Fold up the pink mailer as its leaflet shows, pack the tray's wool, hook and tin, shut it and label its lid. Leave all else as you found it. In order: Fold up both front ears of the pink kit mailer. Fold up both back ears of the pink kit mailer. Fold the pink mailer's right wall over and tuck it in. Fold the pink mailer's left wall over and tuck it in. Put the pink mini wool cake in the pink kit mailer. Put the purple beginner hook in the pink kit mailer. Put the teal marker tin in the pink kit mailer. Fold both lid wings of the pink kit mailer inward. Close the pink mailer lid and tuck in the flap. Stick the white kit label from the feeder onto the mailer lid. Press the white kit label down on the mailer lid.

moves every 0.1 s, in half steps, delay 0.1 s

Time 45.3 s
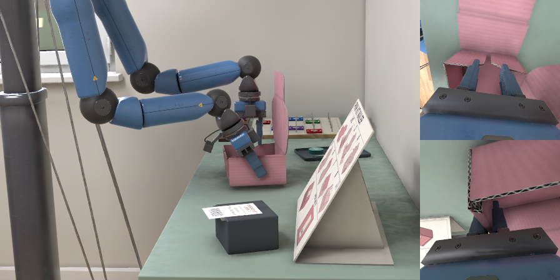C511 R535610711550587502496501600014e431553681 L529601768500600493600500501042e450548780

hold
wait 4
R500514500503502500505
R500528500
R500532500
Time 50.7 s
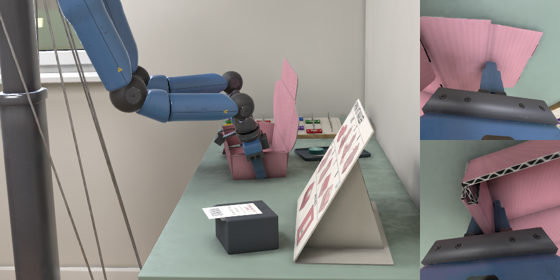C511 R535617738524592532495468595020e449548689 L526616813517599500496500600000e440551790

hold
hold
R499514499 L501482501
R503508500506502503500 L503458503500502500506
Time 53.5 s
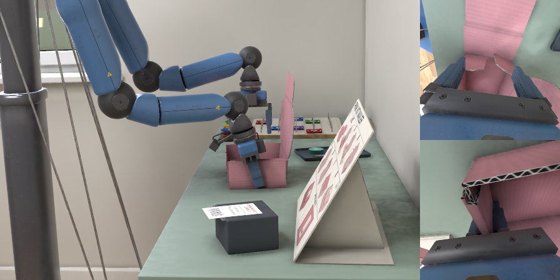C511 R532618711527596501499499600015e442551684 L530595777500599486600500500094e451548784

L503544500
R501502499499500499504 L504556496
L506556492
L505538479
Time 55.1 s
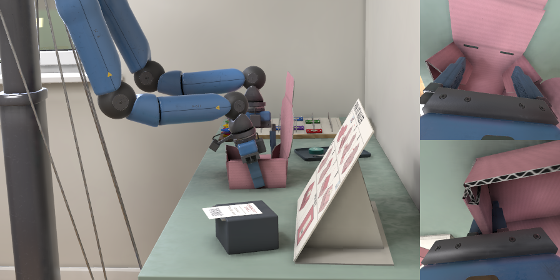C511 R533618711527596500500500600013e442551684 L532609766500599486600500500094e452547781

L495486544
L492460527
L491438506
L492440486
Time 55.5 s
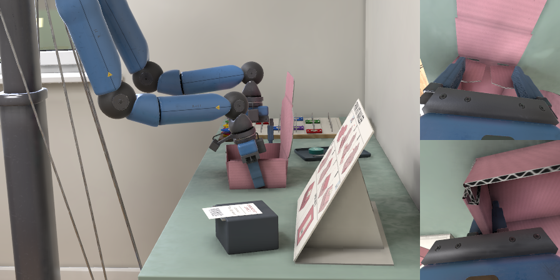C511 R533618711527596500500500600013e442551684 L531602773500599486600500500094e451548783

L493456476
L497476483
L500492494
hold
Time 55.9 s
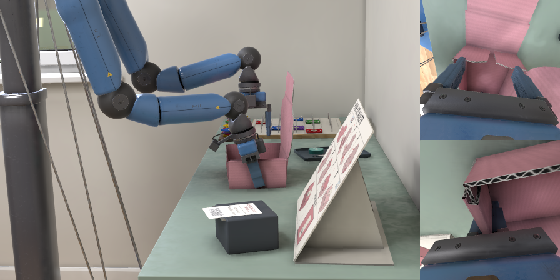C511 R533618711527596500500500600013e442551684 L530594770500599486600500500094e451548782

hold
hold
L501516496508500500494
L500532492514500500500
R500502500 L502530493511500500500
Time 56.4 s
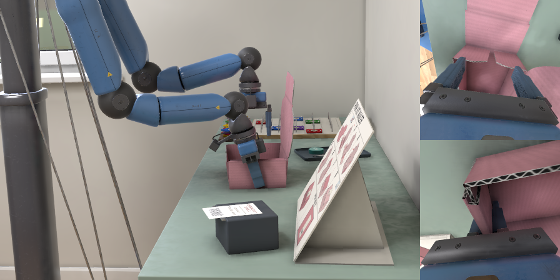C511 R533618711527596500500500600013e442551684 L530597769500600490600500500094e451548781

L500522497
L500516500499500501500
L500516500499500504494
hold
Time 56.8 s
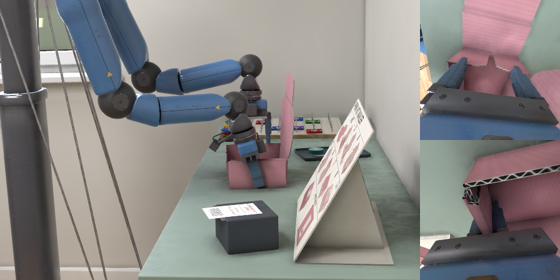C511 R532618711527596500500500600013e442551684 L530600769500600493600500500082e451548780

L500514500500500503494
hold
L499512501500500503494
hold
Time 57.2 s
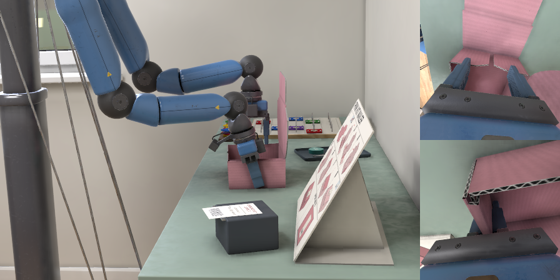C511 R532618711527596500500500600013e442551684 L530601769499600493600501500070e452548780

L499510501501500501494
hold
hold
R507496499500500486505
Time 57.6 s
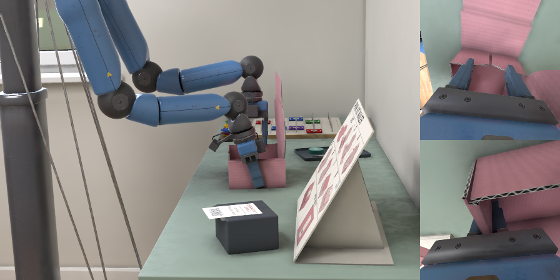C511 R532618711527596500500500600013e442551684 L530601769499600494600501500064e452548780

R513490499500500472500
R517486497501500463500
R517484497501498460505
R513496499501498469500
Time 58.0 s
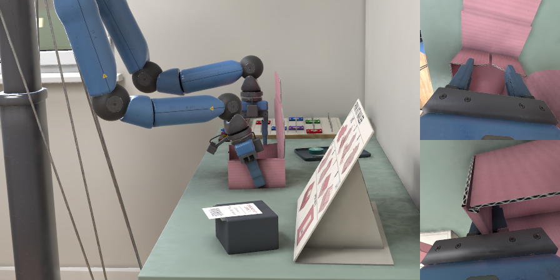C511 R534616711540591500500500600014e435553682 L530601769500600494600500500063e451548780

R507512499
R501524499 L497510500
R500532497
R500540497
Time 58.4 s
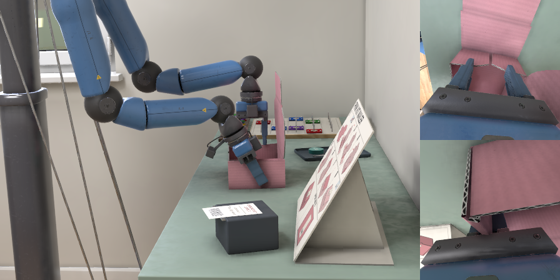C511 R535616711548588500500500600014e434553682 L530601769500600494600500500064e452547780

R499544499
hold
R499540496
R499522496
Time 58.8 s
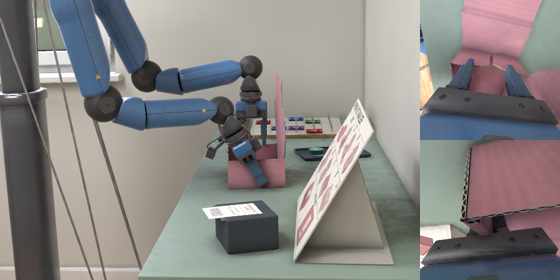C511 R535616711548588500500500600014e434553682 L530601769499600494600501500063e452547780

R499506496500498494518
R499502499
hold
hold
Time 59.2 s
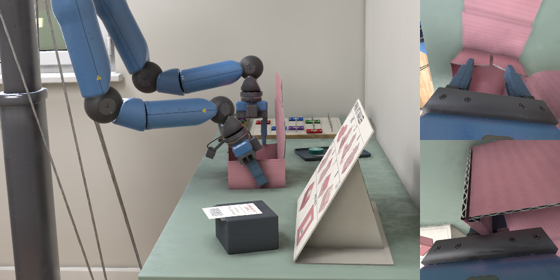C511 R535616711548588500500500600019e433553682 L530601769499600494600501500063e451548780

hold
R499506499500500497500
hold
hold
R493482498 L501484501499498501500
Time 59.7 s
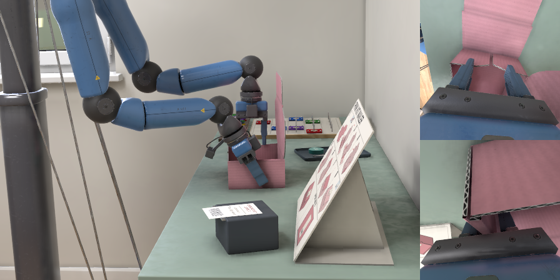C511 R535615711549587501500500600032e433553682 L530601769499600494600501500063e451548780

R487452498 L501462507499492501494
R484424498 L501470530499470499500
R483412500501500499494 L499494554497448497500
R490420513510498507500 L497512566496436496500
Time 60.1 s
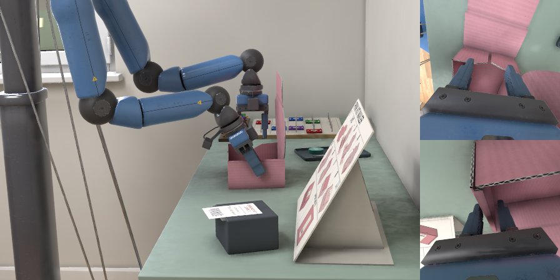C511 R533603710550587501500500600032e429554680 L530596773500600492599501516063e450548782

R501438530520498517500 L500520569497432494500
R516472554532496527494 L502526568499432496494
R524506577542494535494 L503526567499432496500
R521532591535494527494 L502526568499432496494
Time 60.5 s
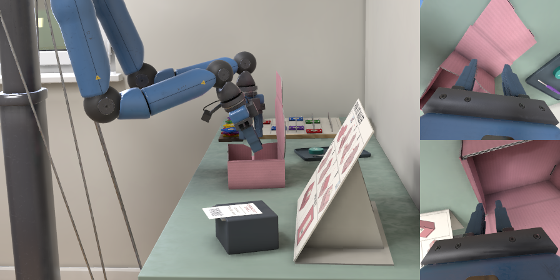C511 R533593719536592519499481598020e440551683 L530600788508599492578499563051e446550787

R510550594522496517494 L502524568499434496500
R502566571511498509494 L499522568497434494494
R499574540506500503495 L499522568497432494500
R498574516 L499526565496434496494
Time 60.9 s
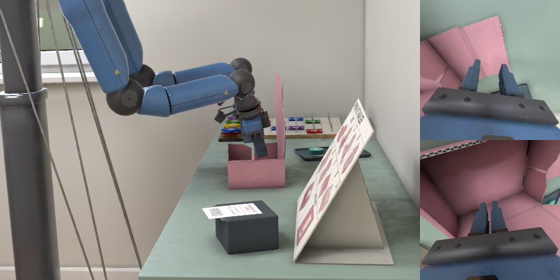C511 R536605736524591533500466594007e448549687 L530606803514599496536499593039e444550790

R499568501500500500497 L500530558499440496500
R499556499 L501542535500460497494
R500542500 L500548511500484500500
R500524500 L500532500500496500494
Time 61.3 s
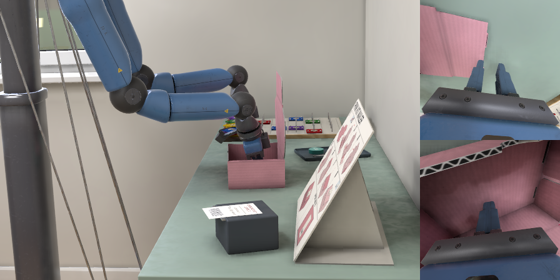C511 R536618737523591533500466594000e449548688 L530614813517598500500500600027e444550791

hold
L503502500500500500494
hold
L504502501500500500495
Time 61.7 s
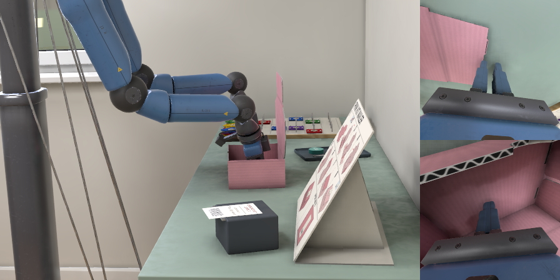C511 R536618737524591534500465594000e450548688 L530616813518598500499500600015e444550791

hold
L503502500500502500497
hold
L503504500500500500497
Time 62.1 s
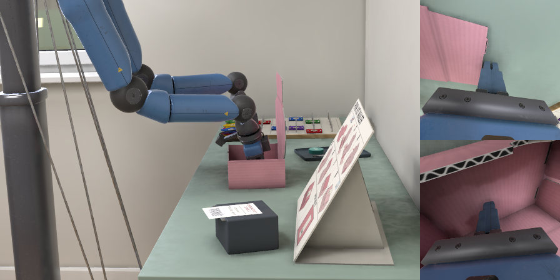C511 R536618737524591534500465594000e450548688 L530616813518598500500500600002e444550791

L503514497
L504522493
L504516485
L503506477
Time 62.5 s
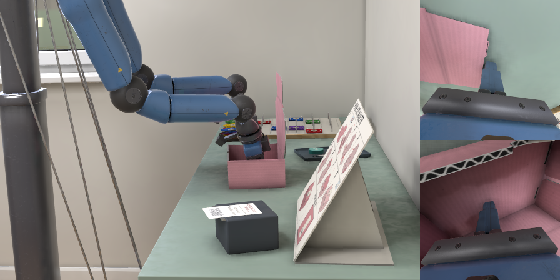C511 R536618737524591534500465594000e450548688 L530619812518598500500500600000e444550791

L503506480
R499518501500500500500 L503504483
L502502484496500501500
L502496484490500501500
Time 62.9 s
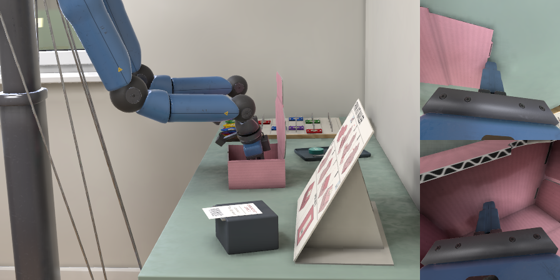C511 R536618737524591533499466594000e449548688 L530619811518598502499498600000e443550790

L503484483476500501500
L503476480463502502500
L503468480456502501500
L503466475455500499500
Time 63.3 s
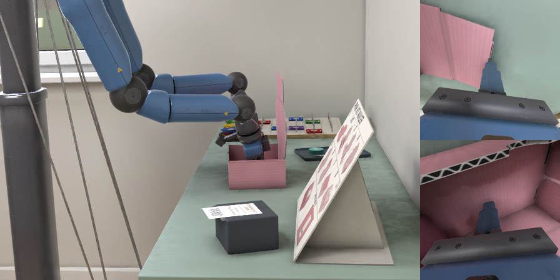C511 R536618736524591533500466594000e449548688 L530615809518597484500516599000e445549794

L503468463459500501500
L502472453467500501510
L502482448484500501508
L502482451497500500525
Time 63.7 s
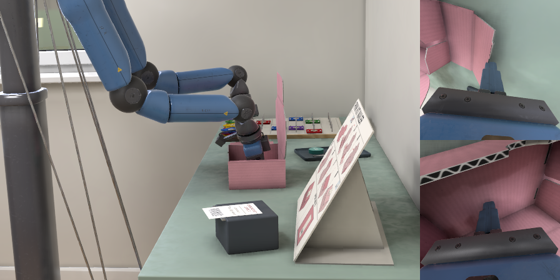C511 R536618736524591533500466594000e449548688 L530607802518590461500540592000e446549795

L502474459494500500500
L502466468489500500534
L502468470484500501500
L503476472484500501500
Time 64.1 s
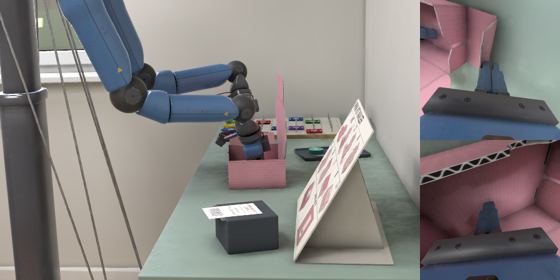C511 R536618736524591534500466594000e449548688 L530600793518588456500545590013e445550793

L503488483490500501500
L504498493
hold
hold
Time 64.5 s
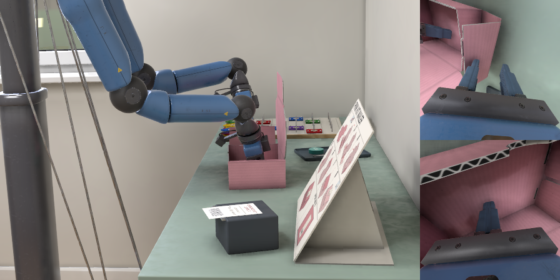C511 R536618736524591533500466594000e449548688 L530598790518585451500550587043e445550793

hold
hold
L503502480492500500515
L504504458483500500520
L504508449482498498500
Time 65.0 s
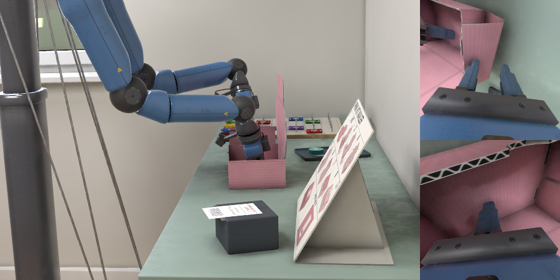C511 R536618736524591533500466594000e449548688 L530598786518582446500555584043e445550793

L504512449486496494500
L504512455492496494500
L503510460499496496516
L502508465506496494500
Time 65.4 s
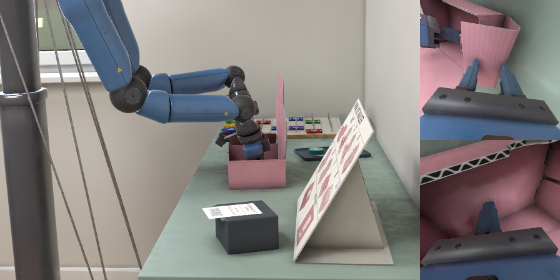C511 R536618736524591533499466594000e449548688 L530599776523578442500560580056e440551790

L502510459511496495500
L502510453516496496494
L502510451520496495500
L502518451523496495496
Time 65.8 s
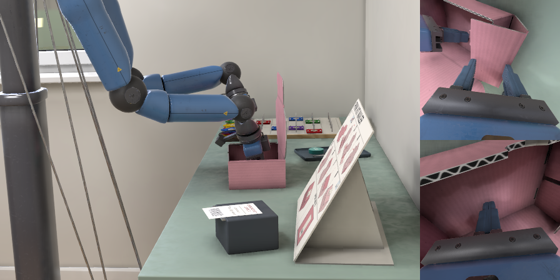C511 R536618736525591533499466594000e450548688 L530597770529584455500547588054e435552786

L504528455526496492495
L508546468534496489500
L513560482541498488494
L520570492541500488500
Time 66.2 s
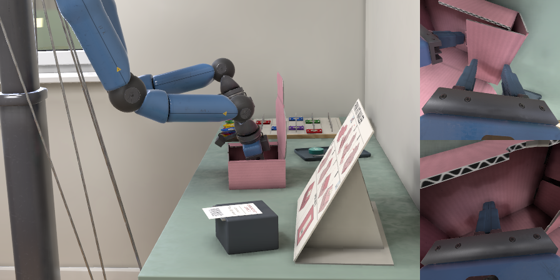C511 R536618737526591533499466594000e450548688 L530598765539591484499518598044e430553782

L524576496537500486493
R511510500500500503500 L513508502491500506500
L510508502486500505505
hold
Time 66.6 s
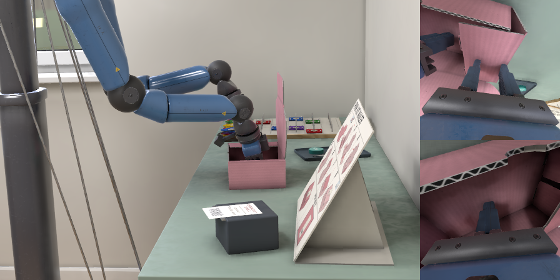C511 R536618737525591533499466594000e449548688 L531598765540591492499510600037e430554782

hold
hold
hold
R501512499 L501512513508502506518
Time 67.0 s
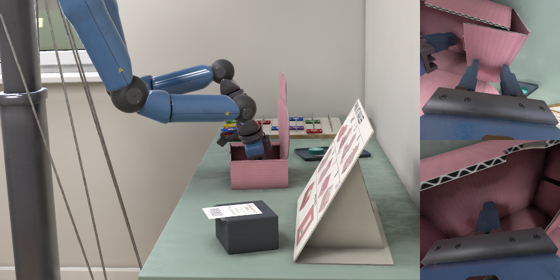C511 R537618737525591533499466594000e450548688 L532598765540591489499512599044e430553782

R500518500 L501514527518502510540
L501512533515500507528
L502510531508500503500
L501512524501500501500
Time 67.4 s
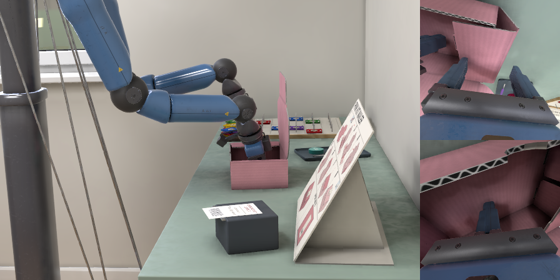C511 R537618736525591534499465594000e450548688 L532598770536593497499503600087e432553782

L500516520496500501500
L500520514484500501500
L501524510476500501496
L503526506472500502500
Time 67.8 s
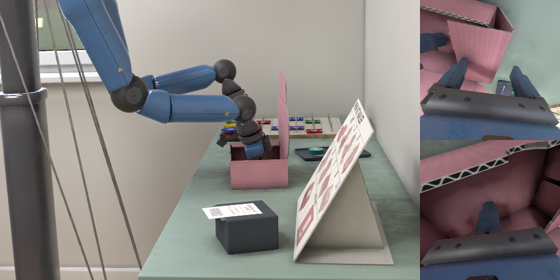C511 R537618736525591534499465594000e450548688 L532600771537591484500518598087e431553783

L501524501472500502500
L501524499472500502500
R500516500 L501522496473500501493
L501518499484500501500
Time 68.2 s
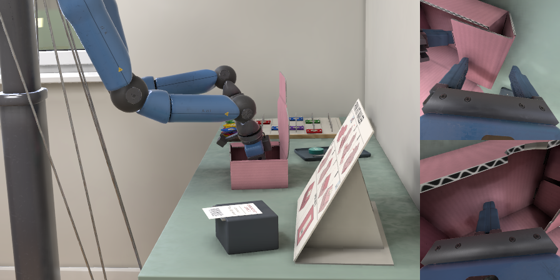C511 R537618736525591534499465594000e450548688 L532602770537585462500541591079e431553785

hold
hold
hold
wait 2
L502506490499500504494
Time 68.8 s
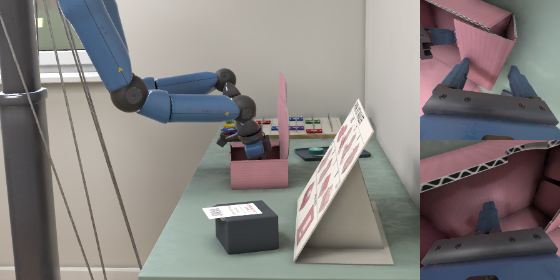C511 R537618736525591534499465594000e450548688 L532603770537583459500544590079e431553785

L503502477494500506500
L503498469500502503500
L505498470511500500500
L506510480531498498494
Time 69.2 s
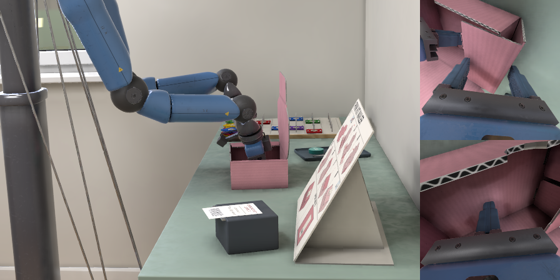C511 R537618736525591533499466594000e450548688 L532602765535584458500545589074e432553784

L509520489548498495494
L514528497554498490500
L520536503550498485494
L520544512538498485500
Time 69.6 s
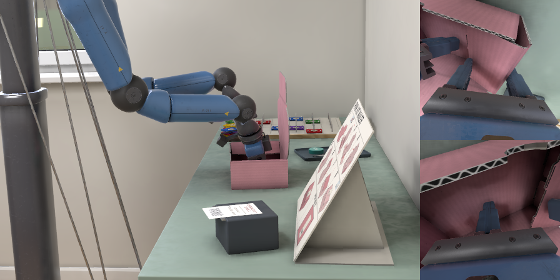C511 R537618736526591533499466594000e450548688 L533605763541591489499512599063e431553781

L518542516529500486494
L511538520520500489500
L507532518514500492494
L503514511
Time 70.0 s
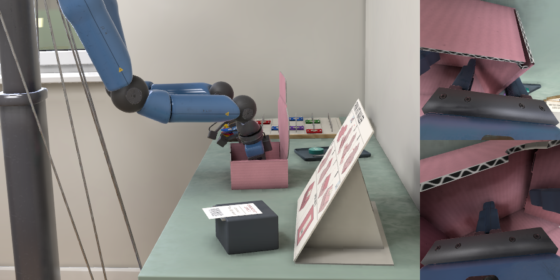C511 R537618736525591534499465594000e450548688 L536614766549587506499493600051e430553781

L501494504501500499494
hold
L503498503501500501494
hold
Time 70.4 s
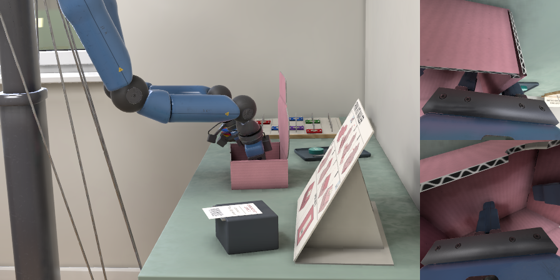C511 R537618736525591534499465594000e450548688 L536613766550586508499491600040e429553781

L503502500500498500494
hold
L501504501500500500494
hold
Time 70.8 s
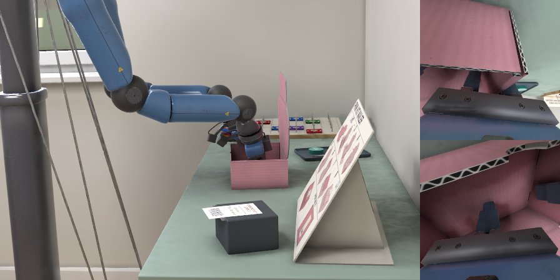C511 R537618737525591534499465594000e450548688 L536613766550586508499491600031e429553781

L503504503501500501494
hold
L501502501501500501494
L501500501499498501500
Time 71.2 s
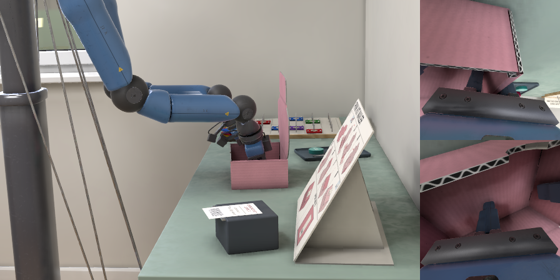C511 R537618737525591534499465594000e450548688 L536613767551586507500493600026e429553781

L501498501497498500494
L503496503496500501500
L503494503494500500494
L503492503494498500500
